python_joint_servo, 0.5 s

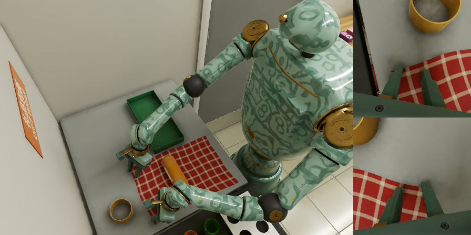R joints 62 -1 -50 39 61 -75 19, 645 -50 21, 32 19 -93, 52 -85 1, 32. L joints 47 17 -43 71 55 -82 38, 616 142 23, 44 -15 -89, -32 -95 0, 32. Torso joints 393. Base. Camera 661 468 1026, -22 -57 -79, -94 35 1
right.servo_j([1.080, -0.017, -0.876, 0.677, 1.070, -1.309, 0.330])
right.gripper.move(0.032)
left.servo_j([0.819, 0.291, -0.753, 1.246, 0.962, -1.425, 0.659])
left.gripper.move(0.032)
torso.move(0.393)
base.move(0.000, 0.000, 0.000)

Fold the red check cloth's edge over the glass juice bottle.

right.servo_j([1.085, -0.041, -0.879, 0.606, 1.059, -1.255, 0.286])
left.servo_j([0.819, 0.278, -0.760, 1.201, 0.945, -1.389, 0.634])
